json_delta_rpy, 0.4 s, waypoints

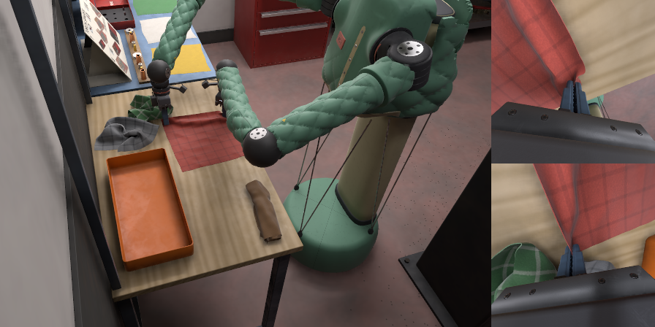R 809 -164 872, 0 26 -97, -1 97 26, 2. L 562 -151 873, 0 0 -100, -64 -76 0, 3. Base. Camera 967 1175 2011, -25 -65 -72, -95 31 5

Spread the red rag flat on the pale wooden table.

{"right": {"position": {"x": 0.2, "y": -1.9, "z": -0.9}, "rotation": {"roll": 0.2, "pitch": 0.2, "yaw": -0.1}, "grip": 0.00}, "left": {"position": {"x": 0.1, "y": -1.1, "z": -1.0}, "rotation": {"roll": -0.1, "pitch": 0.0, "yaw": 0.0}, "grip": 0.05}}
